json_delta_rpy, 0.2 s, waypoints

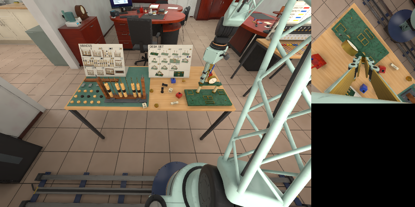R 708 -155 930, 0 0 -100, -66 75 0, 13. Base. Camera 55 211 1447, 62 1 -79, 1 -100 0

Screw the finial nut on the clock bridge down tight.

{"arm": {"position": {"x": -0.1, "y": 0.1, "z": 1.2}, "rotation": {"roll": 0.0, "pitch": 0.0, "yaw": -20.4}, "grip": 0.04}, "base": {"forward": 0.0, "left": -0.1, "turn_left": 0.0}}
